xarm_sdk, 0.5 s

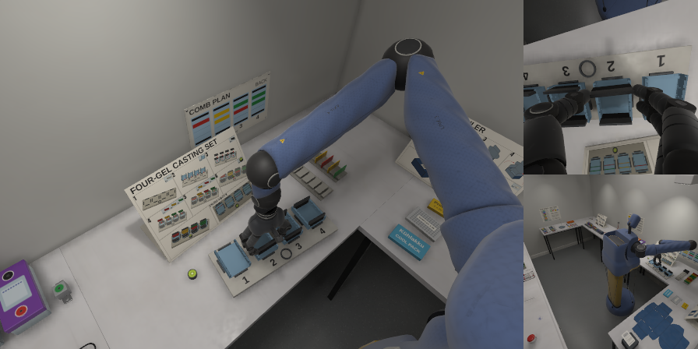R 560 -143 96, -2 -7 -100, 16 99 -7, 74, tips 0 -45 177, 15 46 179, -15 57 178. Base. Camera 196 169 1001, 51 -38 -77, -55 -83 5
arm.set_servo_cartesian([559.8, -143.5, 96.1, -176.0, -0.7, 170.9])
arm.set_gripper_position(414)
arm.move_thumb(0.0, -45.1, 177.2)
arm.move_index(15.2, 45.8, 178.6)
arm.move_middle(-15.2, 57.3, 178.3)
base.move(0.0, 0.0, 0.0)

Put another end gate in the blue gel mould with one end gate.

arm.set_servo_cartesian([558.6, -143.4, 91.1, -175.9, -0.3, 170.4])
arm.set_gripper_position(331)
arm.move_thumb(0.0, -33.8, 175.9)
arm.move_index(15.2, 31.3, 176.5)
arm.move_middle(-15.2, 57.6, 178.3)
base.move(-0.1, 0.0, 0.0)
